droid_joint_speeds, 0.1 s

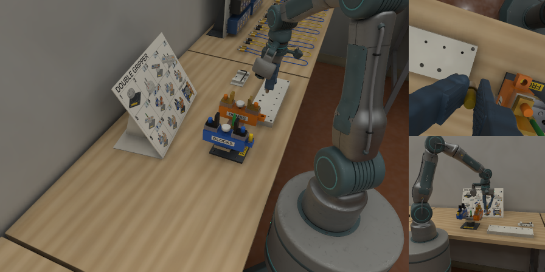R joints 38 11 114 0 54 -51, 386 -280 1055, 0 -1 -100, -22 97 -1, 11. Torso joints 174. Base. Camera 10 661 1695, 42 -61 -67, -81 -59 3

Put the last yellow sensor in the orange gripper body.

[-0.28, -0.35, 0.54, 0.00, -0.19, 0.28, 1.00, 0.000, 0.000, 0.000, 0.00]
